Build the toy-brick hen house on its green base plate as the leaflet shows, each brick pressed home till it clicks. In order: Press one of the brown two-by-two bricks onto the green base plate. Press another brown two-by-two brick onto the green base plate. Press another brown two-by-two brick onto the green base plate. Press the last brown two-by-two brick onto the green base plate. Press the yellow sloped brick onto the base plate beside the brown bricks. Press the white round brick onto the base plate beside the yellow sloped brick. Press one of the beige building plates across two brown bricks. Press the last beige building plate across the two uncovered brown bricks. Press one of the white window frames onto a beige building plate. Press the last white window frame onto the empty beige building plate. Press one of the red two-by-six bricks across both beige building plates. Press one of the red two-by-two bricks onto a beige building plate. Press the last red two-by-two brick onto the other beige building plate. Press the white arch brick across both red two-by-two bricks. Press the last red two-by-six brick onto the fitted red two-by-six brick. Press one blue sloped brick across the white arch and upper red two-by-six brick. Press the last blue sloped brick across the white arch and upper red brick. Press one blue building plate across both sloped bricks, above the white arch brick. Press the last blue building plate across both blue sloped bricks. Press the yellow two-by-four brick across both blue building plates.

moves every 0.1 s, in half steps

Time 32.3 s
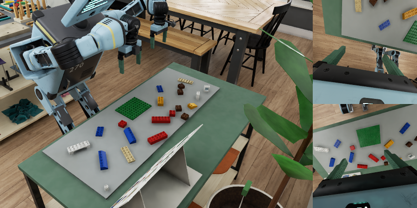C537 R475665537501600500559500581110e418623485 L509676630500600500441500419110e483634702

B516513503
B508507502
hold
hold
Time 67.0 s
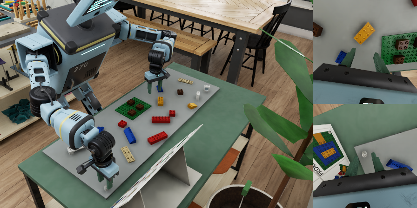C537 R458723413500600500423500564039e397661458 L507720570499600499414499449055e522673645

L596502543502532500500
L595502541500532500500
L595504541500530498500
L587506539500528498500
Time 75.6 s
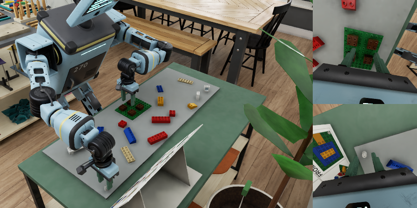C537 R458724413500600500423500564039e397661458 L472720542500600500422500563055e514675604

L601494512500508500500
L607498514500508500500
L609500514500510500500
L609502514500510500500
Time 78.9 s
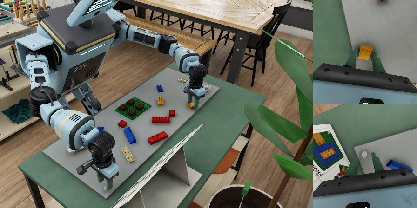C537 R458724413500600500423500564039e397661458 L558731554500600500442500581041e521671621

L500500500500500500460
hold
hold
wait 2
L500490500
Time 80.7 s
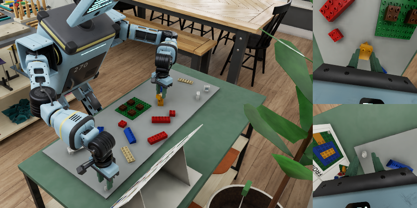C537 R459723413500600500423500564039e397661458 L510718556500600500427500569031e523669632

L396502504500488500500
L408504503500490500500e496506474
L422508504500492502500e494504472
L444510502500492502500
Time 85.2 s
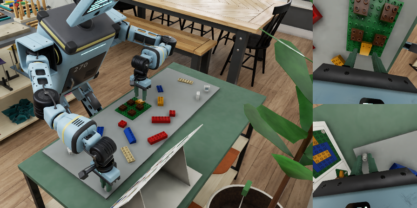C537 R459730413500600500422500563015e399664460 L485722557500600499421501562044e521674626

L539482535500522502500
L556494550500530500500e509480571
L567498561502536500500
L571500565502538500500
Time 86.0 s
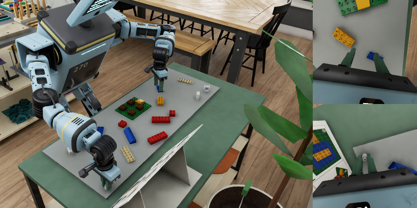C537 R460727414500600500422500563014e398663459 L511720581500600500460500591055e521668658

R519464563e469470488 L569502565500540500500
R525466586 L571502565500540500500
R528474600500500500500 L571504563500540500500
R530484606 L571504563502538500500e482484548
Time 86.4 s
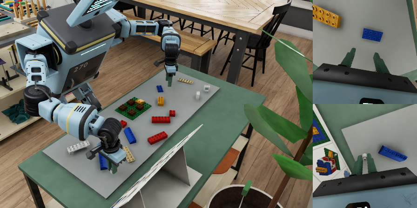C537 R464721431500600500422500563014e392658457 L527721595499600499488500599055e516666672

R530488608 L571506563502538498500
R530490608500498500500e510490503 L571506565500540498500
R532492608e523488508 L569510565500540500500
R532494610e531492512 L567510561500536500500
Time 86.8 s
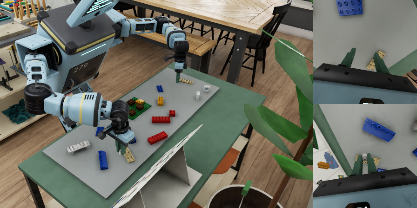C537 R471719454500600499422500562014e394656457 L542722609500600500516500599055e512664680

R532496608e533492514 L562512553500534500500
R530502608 L547516543500526500500
R532496608502498500500 L532514530500518498500
R530498608 L519512517500512498500
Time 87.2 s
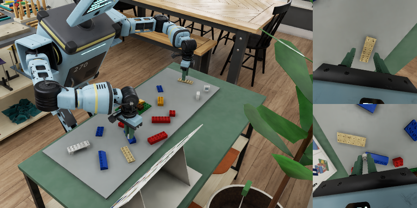C537 R477718478500600499421500562014e403655461 L552725619500600500535500594055e510664683

R530500608e552498528 L511512509500506500500
R530502608e557494534
R530502608
R530502608
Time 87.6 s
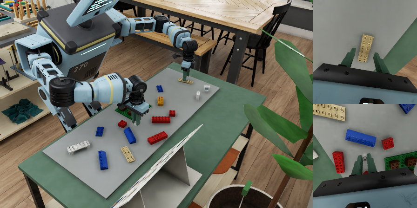C537 R484718501499600500421500562014e415655468 L554726620500600500538500593055e510664683

R530502608500498498500
R532502608e560500554
R530506608e563502561
R530508608e559506566 L500500500
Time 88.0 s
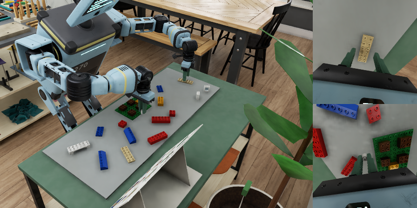C537 R490719524500600499421500561014e428656480 L554726620500600500538500593055e510664683

R530510606e555508570
R527512596502498500500e549510568
R522516585e541512563
R517518563
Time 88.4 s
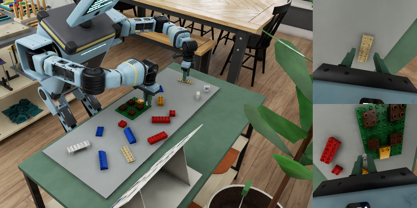C537 R496722545500600500420500560014e439658495 L553727620500600500538500593055e510664683

R511516541
R506516522
R503512510
R502506504
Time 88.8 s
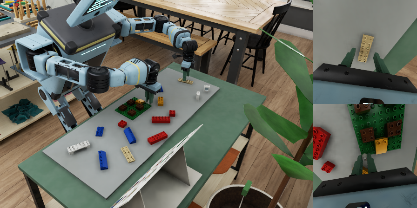C537 R498725551500600500420500560014e442660500 L554726620500600500538500593055e510664683

hold
R500500500
hold
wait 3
R502506496
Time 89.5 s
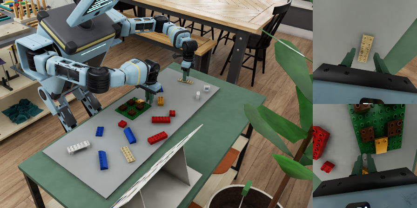C537 R498726552500600500420500560014e442660500 L554726620500600500538500593055e510664683

R504512494498500498500
R504512496
R502510500500500500500
R500510500
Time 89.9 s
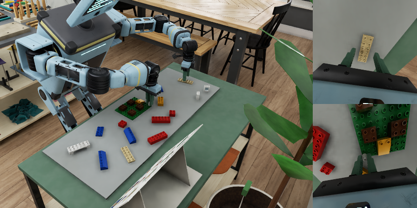C537 R499728551500600499420501560014e442661500 L553726620500600500538500593055e510664683

R500512500
R500516500
R500518500
hold
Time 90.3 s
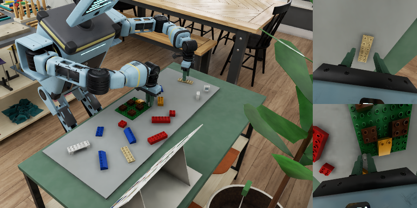C537 R499729551501600499420501560014e442662500 L553726620500600500538500593055e510664683

hold
R500510500
R500506500
R500504500
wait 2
R500504500500500500513 L500506500
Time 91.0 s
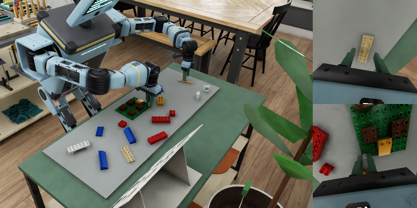C537 R499729551501600499420501560014e442662500 L553726620500600500538500593055e510664683

L502514500
L502520500
L502520498500502500486
R500488500 L500518498
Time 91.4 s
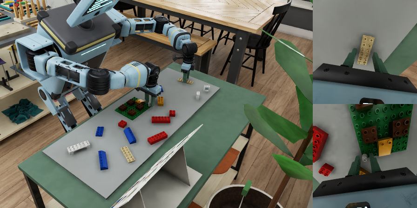C537 R499729551500600499420501560027e442663500 L554730619500600500538500592041e511665683

R500476498 L500516500
R500462496500498500500 L500512500
R497456488500496500527e495470488 L500506500500500500460
R491466467500488500500
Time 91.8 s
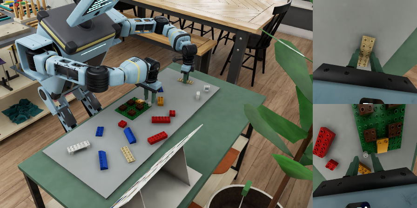C537 R498721549501600499419501558043e441658499 L554732620500600500538500592031e511666682

R484484443500480500500
R478496419500472500500
R477498403500466500500
R474500396500462500500e449494432
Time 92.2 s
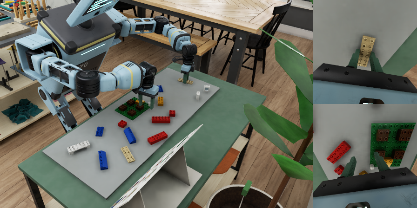C537 R494720531501600499408501539054e434657487 L554733620500600500538500592031e511666682

R472502396500462502500e445494436 L500498500
R472502396500462502500e445498442 L500490500
R472504396500462500500e444500446 L496478496500498500500
R472504394500462500500e442500450 L481468483500490500500
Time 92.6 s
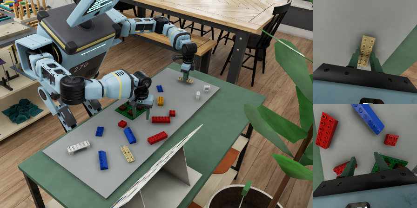C537 R488720508501600500401501511054e422656473 L553729619500600500537500593031e511665683

R472502394500462500500e440500454 L463464467500482500500
R470506396500462502500e443502460 L442468452502476500500
R472506396500462502500e445504466 L425474440502470500500
R472506396500462500500e448504470 L419480432500464500500
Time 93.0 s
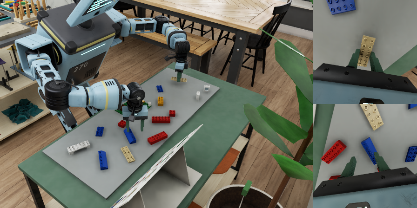C537 R481721486500600500401500483054e410657465 L540723608501600500518499598031e512664680

R472510398500462500500e456504475 L419486432500464500500
R475514404500464500500 L417490432500464500500
R477512413500468500500 L416492430498462502500e522506450
R483514433500474500500 L416494430498462502500e524504440
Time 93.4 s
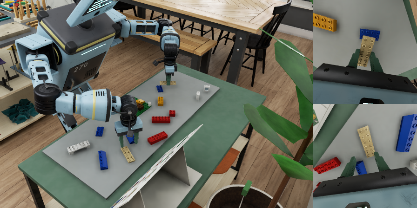C537 R477723468500600500408500462054e401658460 L524721595500600500494500600031e516666671

R488516453498482500500 L417494432500464500500
R492516473498490500500 L417496432500464500500
R497512486500496500500 L416496430500462500500
R500508494500498500500 L416498430500462500500
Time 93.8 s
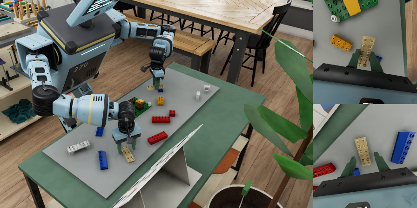C537 R475727460500600500412500453054e399660459 L504720578500600500464500593031e521669655

L416500430500464500500e511512405
L417500432500464500500e505510401
L416500430498462500500e496512396
L416500430498462500500
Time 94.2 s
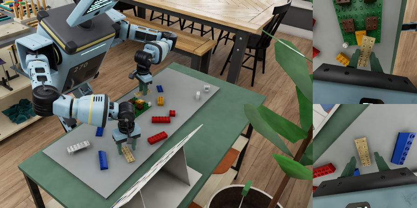C537 R475727460500600500412500453054e399660459 L486720563501600500441500580031e522671633

L417502432500464502500
L425504440500468502500
L438508449498472500500
L453510461498478500500
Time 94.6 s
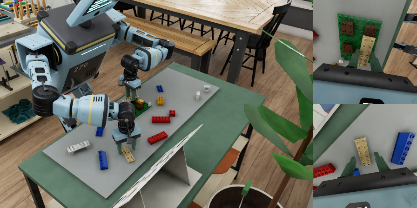C537 R475727460500600500412500453054e399660459 L471721550500600500424500565031e518675613

L468510472500486500500
L481508485500492500500
L491508493
hold
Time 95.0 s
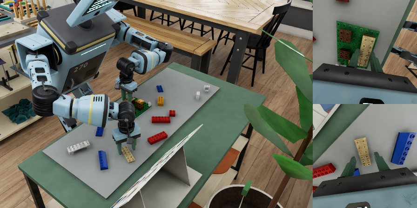C537 R475727460500600500412500453054e399660459 L467723547500600500421500561031e515677607

hold
L500500500
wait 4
L500506502
L500512502
